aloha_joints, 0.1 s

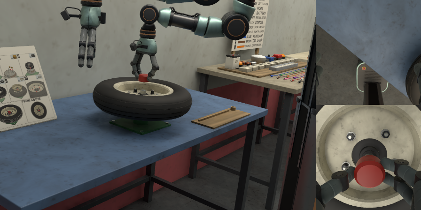R joints 10 5 89 5 -98 40, 472 -268 197, 0 0 -100, 77 -64 0, 32, tips 0 -25 145, 12 24 146, -12 25 146. L joints 49 -15 46 -10 -96 101, 638 93 314, 0 0 -100, 0 -100 0, 126, tips 0 75 145, 12 -74 147, -12 -74 147. Torso joints 939. Base. Camera 480 1303 528, -4 -96 -27, -100 2 9
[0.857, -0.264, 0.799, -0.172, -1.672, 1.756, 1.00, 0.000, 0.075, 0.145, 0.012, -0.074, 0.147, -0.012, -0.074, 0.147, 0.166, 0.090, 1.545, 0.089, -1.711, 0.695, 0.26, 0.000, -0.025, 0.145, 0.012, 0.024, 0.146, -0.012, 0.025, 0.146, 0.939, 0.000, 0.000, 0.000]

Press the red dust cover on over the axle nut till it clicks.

[0.857, -0.261, 0.799, -0.170, -1.671, 1.754, 1.00, 0.000, 0.075, 0.145, 0.012, -0.074, 0.147, -0.012, -0.074, 0.147, 0.167, 0.087, 1.546, 0.086, -1.712, 0.695, 0.14, 0.000, -0.005, 0.138, 0.012, 0.008, 0.141, -0.012, 0.007, 0.141, 0.939, 0.000, 0.000, -0.001]
